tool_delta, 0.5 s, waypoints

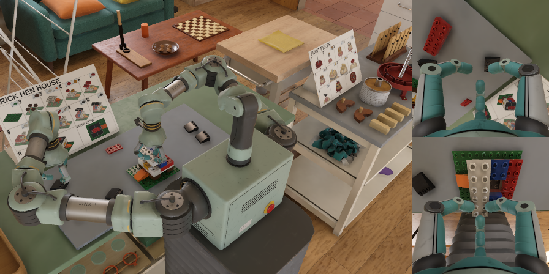R -135 1012 1046, 0 100 0, 98 0 21, 23, tips 0 -20 132, 17 9 132, -17 9 132. L -446 1015 937, 0 100 0, -95 0 -31, 32, tips 0 24 132, 21 -12 132, -20 -12 132. Base. Camera 1965, 4 65 76, 100 -6 0

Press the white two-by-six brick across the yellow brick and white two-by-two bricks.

R497500511501501497485t500508496i491495494m510494493 L500500500500500500501t500500500i499500500m500500500 B500500500
